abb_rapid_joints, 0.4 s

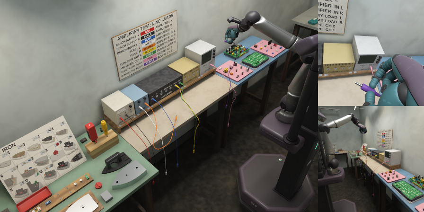R joints 20 -5 43 67 -19 81 59, 462 141 1274, 18 25 -95, 84 -54 2, 0, tips 18 35 106, 19 55 108, 6 45 63, -10 42 56, -22 42 51. Torso joints 547. Base. Camera -464 1393 2113, 60 -46 -65, -65 -76 -6
MoveAbsJ [20.1,-4.6,42.7,67.3,-19.2,80.8,59.3], vmax, fine, tool0;
g_MoveTo 0.0;
Set_thumb [18.1,35.0,105.9];
Set_index [18.7,55.0,107.7];
Set_middle [6.3,45.1,63.0];
Set_ring [-10.4,42.4,55.8];
Set_little [-22.0,41.6,51.2];
Set_torso [547.3];
Set_base [0.0,0.0,0.0];

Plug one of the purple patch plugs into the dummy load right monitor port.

MoveAbsJ [19.5,0.0,43.6,80.7,-23.6,76.8,82.2], vmax, fine, tool0;
Set_thumb [17.1,40.0,103.9];
Set_index [19.8,48.0,104.7];
Set_middle [6.3,44.4,62.7];
Set_ring [-10.7,42.7,55.4];
Set_little [-21.3,40.7,52.0];
Set_base [0.0,0.1,0.0];
